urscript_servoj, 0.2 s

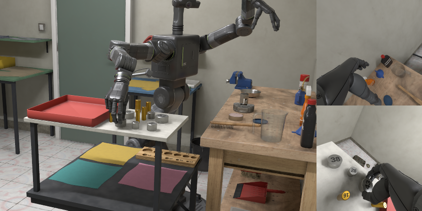R joints 39 97 -47 54 -102 55 -145, 272 -861 348, 0 0 -100, 35 -94 0, 35, tips 15 20 124, 24 71 125, 6 70 125, -9 40 59, -21 39 53. L joints 114 2 -55 62 60 -112 50, 504 -10 680, 0 0 -100, -100 0 0, 96, tips 15 12 123, 21 -106 124, 4 -106 125, -13 -107 122, -28 -104 102. Torso joints 392. Base. Camera 1168 -1948 767, -54 81 -25, 83 56 3
servoj([0.6839, 1.6873, -0.8238, 0.9370, -1.7747, 0.9544, -2.5255]) # right
rq_move(161) # right
set_thumb([0.015, 0.020, 0.124]) # right
set_index([0.024, 0.071, 0.125]) # right
set_middle([0.006, 0.070, 0.125]) # right
set_ring([-0.009, 0.040, 0.059]) # right
set_little([-0.021, 0.039, 0.053]) # right
servoj([1.9865, 0.0292, -0.9685, 1.0795, 1.0555, -1.9567, 0.8773]) # left
rq_move(0) # left
set_thumb([0.015, 0.012, 0.123]) # left
set_index([0.021, -0.106, 0.124]) # left
set_middle([0.004, -0.106, 0.125]) # left
set_ring([-0.013, -0.107, 0.122]) # left
set_little([-0.028, -0.104, 0.102]) # left
set_torso([0.392])
set_base([0.000, 0.000, 0.0000])

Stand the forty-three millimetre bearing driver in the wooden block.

servoj([0.6905, 1.6911, -0.8015, 0.9387, -1.7855, 0.9780, -2.5335]) # right
rq_move(201) # right
set_thumb([0.017, 0.042, 0.119]) # right
set_index([0.023, 0.059, 0.123]) # right
set_middle([0.006, 0.060, 0.122]) # right
set_ring([-0.009, 0.041, 0.056]) # right
set_little([-0.021, 0.040, 0.052]) # right
servoj([1.9863, 0.0298, -0.9683, 1.0804, 1.0556, -1.9569, 0.8774]) # left
set_base([0.000, 0.000, 0.0001])
